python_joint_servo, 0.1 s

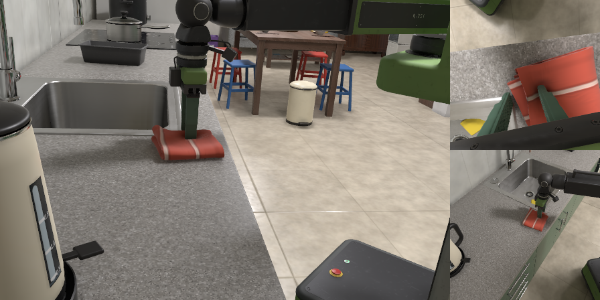R joints -67 259 -2 -90 16, 361 711 936, 3 -2 -100, -78 63 -4, 45. Torso joints 692. Camera -272 1434 1261, 55 -75 -36, -79 -61 6
arm.servo_j([-1.170, 0.259, -0.034, -1.579, 0.279])
arm.gripper.move(0.045)
torso.move(0.692)

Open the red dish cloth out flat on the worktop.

arm.servo_j([-1.170, 0.259, -0.030, -1.588, 0.309])
